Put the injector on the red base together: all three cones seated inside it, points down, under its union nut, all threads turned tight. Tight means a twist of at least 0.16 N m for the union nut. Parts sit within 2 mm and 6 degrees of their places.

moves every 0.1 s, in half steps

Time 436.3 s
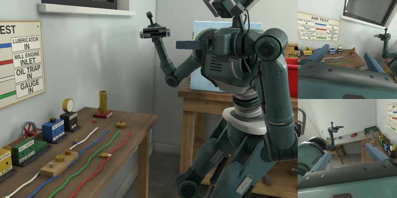C516 R506519580501507400400510499110e536581650 L525517450423507564564501577110e591582430

hold
B501502496
B503507485
B506514471
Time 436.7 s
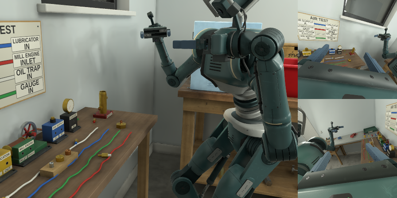C516 R507519581498507400400510502110e538581650 L522517451425507566566501575110e589582429

B510521457
B513526446
B515530437
B516532431
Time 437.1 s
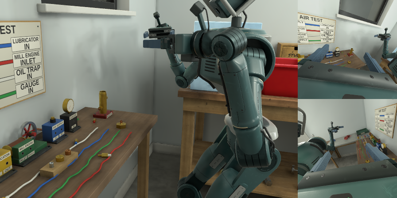C516 R509519582482507402402510519110e550581646 L502517452437507578578501563110e567582420

B516533429
B516532431
B515530436
B513527443
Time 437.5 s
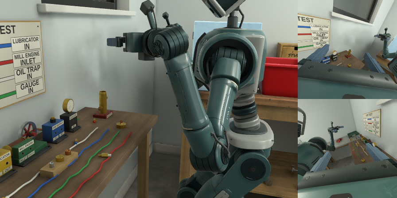C516 R513519584463507408408510538110e566581638 L480517457454507589589501546110e537582414

B511522454
B508515467
B504508481
hold
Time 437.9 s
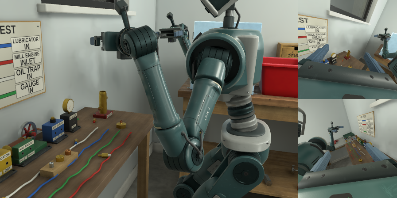C516 R514519585455507411412510546110e574581633 L471517462462507592592501538110e521582413

hold
hold
hold
hold
hold
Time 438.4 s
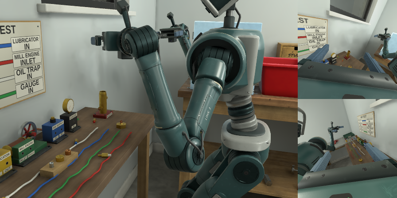C516 R515519585455507411411510546110e574581633 L471517461462507592592501538110e521582413

L494512495498496496496
L487526491497492492488
L478544483493484486500
L472556478492476482491
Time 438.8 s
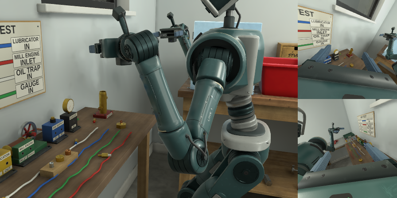C516 R515519585455507411411510546110e574581633 L468524459455513588589496546094e523584413

L470560477490472478500
L470556479488472477493
L472552481488470477500
L475548481490470475495
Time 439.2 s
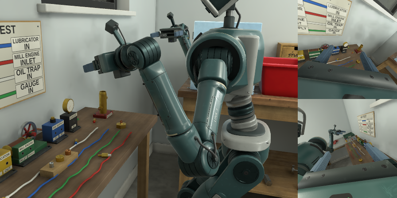C516 R515519585455507411411510546110e574581633 L462536455440529575575486565080e530585412

L477546480490472475500
L478546483488472477494
L478544483488470477500
L479542484488470477495
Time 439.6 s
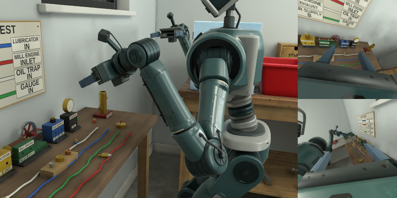C516 R515519585455507411411510546110e574581633 L457545451433546558556481580069e534583408

L479542484490472475500
L479542482490472475494
L479542482488472477500
L480542483488470477495
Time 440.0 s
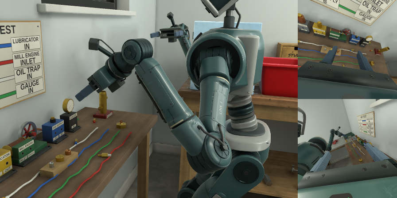C516 R515519585455507411411510546110e574581633 L452555447432562539535480592058e534577404

L479542484488470477500
L479542482488472477494
L479542482490472475500
L477542480491470477494
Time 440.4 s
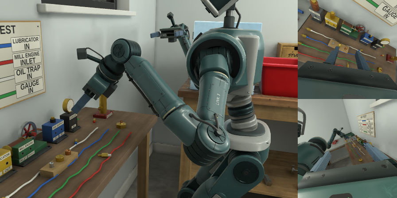C516 R515519585455507411411510546110e574581633 L448564444438576519511484598047e531568399

L475544481490470478500
L473546479488472477492
L472548478488472477500
L470550477490472478494
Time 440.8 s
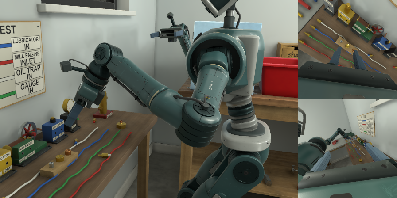C516 R515519585455507411412510546110e574581633 L442574439450587500488493599033e524555395

L471546475493476481500e467426492
L474542475495480485500e470454501
L476540476495484488500e468498512
L477536480497490492500
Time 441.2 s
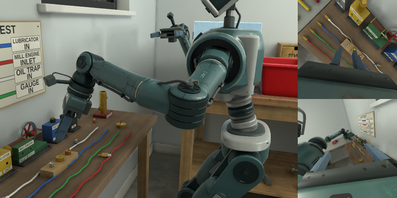C516 R515519585455507411411510546110e574581633 L436582435459591490475499597031e517545395

L482530487
L491518492
hold
hold
hold
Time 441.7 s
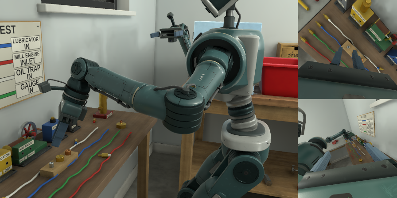C516 R515519585455507411411510546110e574581633 L434586433461592490473500596031e516548396

L496510502
L490522502500500500495
L483544501500502500500
L479560503
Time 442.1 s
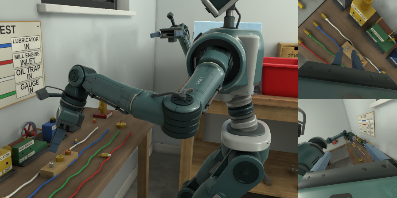C516 R515519585455507411411510546110e574581633 L431593433461592490474500597026e515551397

L482566503
L487556502499502502500
L494540500
L500524500
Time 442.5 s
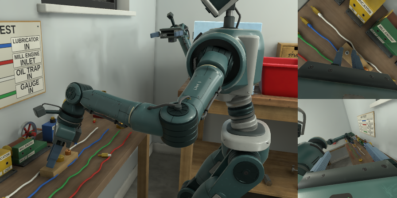C516 R515519585455507411411510546110e574581633 L429603434461591490475500597026e515557400

L500510500
hold
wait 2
L502498501
L503496500
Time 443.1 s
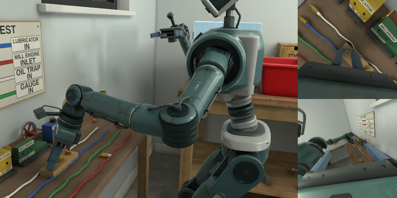C516 R515519585455507411411510546110e574581633 L429604434460591490475500597026e515558400

hold
L500498500
hold
hold
L500500500500500500481
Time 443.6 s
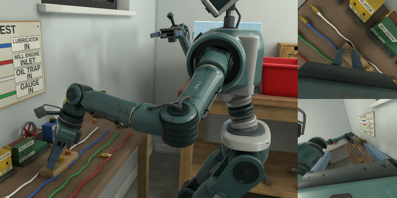C516 R515519585455507411411510546110e574581633 L430604434460591490475500597026e515557400

hold
hold
hold
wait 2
L500498500500500500496
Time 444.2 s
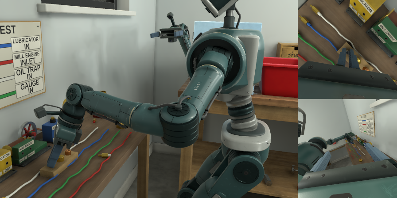C516 R515519585455507411411510546110e574581633 L430604434460591490475500597010e515557400

L500488500500500500504
L502472501
L502450504500502500500
L502434510500504500500
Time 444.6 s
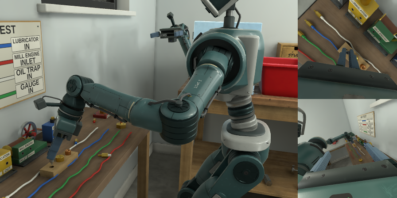C516 R515519585455507411411510546110e574581633 L430596435460591490476500597010e514555399

L503432527501508498500
L508440549501512498500
L512456574500518500500
L515470595500520500500
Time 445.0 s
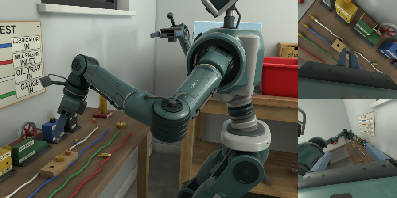C516 R515519585455507411411510546110e574581633 L432584447460591494486500599010e510555402

L516482607500524500500
L515484611500526500500
L516484612500528500500
L516484612501528498500
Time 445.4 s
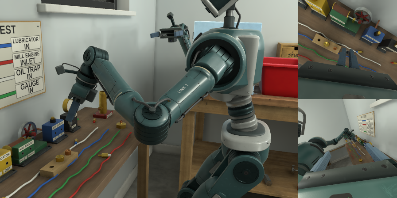C516 R515519585455507411411510546110e574581633 L436580470459591502506500600010e500562412

L518484611501530498500e450504552
L518484611500532500500e451488547
L518484611502532501500e453486552
L516484612503532500500e451484556
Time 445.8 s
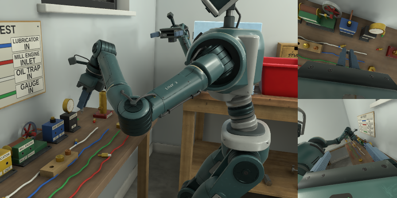C516 R515519585455507411411510546110e574581633 L441577494461591512528500596010e489561424

L516484612501532498500e452482562
L518482611501530498500e455484570
L518482611502530501500e458476570
L518482611502530501500e462476571
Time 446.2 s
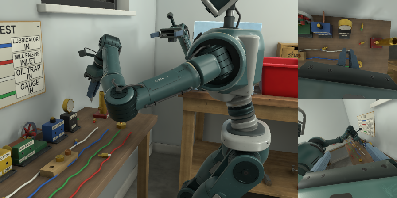C516 R515519585455507411411510546110e574581633 L444573515464591519547500588010e479557438

L516484609500528500500
L516484612501526498500
L516488612501522498500
L518492611502520501500
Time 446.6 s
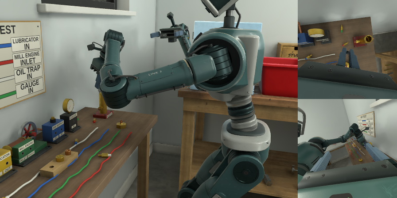C516 R515519585455507411411510546110e574581633 L449570542469592526564500577010e474553457

L516496604502518501500
L514502594502514501500
L511504570500508500500
L507504543
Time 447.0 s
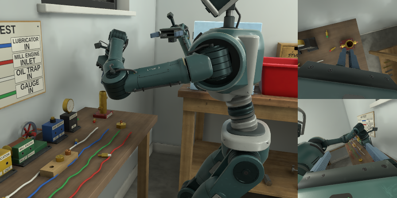C516 R515519585455507411411510546110e574581633 L452570559471591528571500571010e473551473

L503502518
hold
L500500500
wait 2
L493502505
